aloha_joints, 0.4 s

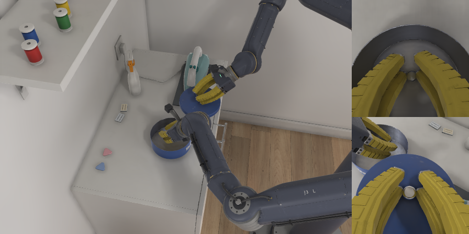R joints 92 44 -127 117 14 -46 -68, 644 -160 141, 72 40 -57, 48 -88 0, 19. L joints 60 15 -80 78 -161 64 25, 745 -27 38, 56 -28 -78, -46 -89 0, 13. Camera 516 709 1105, 15 -61 -78, -97 -23 -1
[1.055, 0.269, -1.391, 1.360, -2.811, 1.122, 0.441, 0.12, 1.604, 0.768, -2.210, 2.035, 0.237, -0.807, -1.188, 0.18]

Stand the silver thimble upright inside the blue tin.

[1.035, 0.261, -1.388, 1.333, -2.819, 1.095, 0.442, 0.31, 1.605, 0.769, -2.210, 2.035, 0.236, -0.806, -1.189, 0.15]
